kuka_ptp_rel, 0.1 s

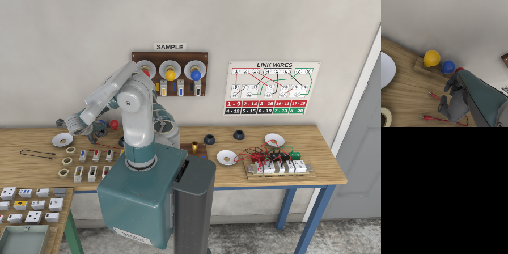R joints 90 54 -124 83 -121 84 -52, 520 -453 876, -9 -10 -99, 2 -99 10, 3, tips 18 34 106, 18 60 107, 7 44 74, -10 40 65, -21 39 59. Torso joints 751. Base. Camera -244 532 1916, 24 -74 -63, -94 -33 3

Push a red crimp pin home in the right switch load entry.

PTP_REL {A1 -0.94, A2 1.59, A3 -0.29, A4 2.49, A5 -5.15, A6 -3.14, A7 3.92}
GRIP(4.0)
